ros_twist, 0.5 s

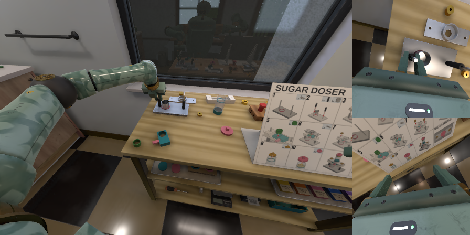R 470 -327 216, 49 -3 -87, -9 -100 -1, 110. L 704 335 72, 43 7 -90, 21 -98 2, 17. Base. Camera 209 30 438, 69 28 -67, 37 -93 0

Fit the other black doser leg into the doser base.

right_twist: {linear: {x: 0.000, y: 0.000, z: 0.000}, angular: {x: 0.00, y: 0.00, z: 0.00}}
right_gripper: {position: 0.110}
left_twist: {linear: {x: 0.000, y: 0.000, z: -0.002}, angular: {x: 0.01, y: 0.00, z: -0.01}}
left_gripper: {position: 0.027}
cmd_vel: {linear: {x: 0.000, y: 0.000}, angular: {z: 0.000}}
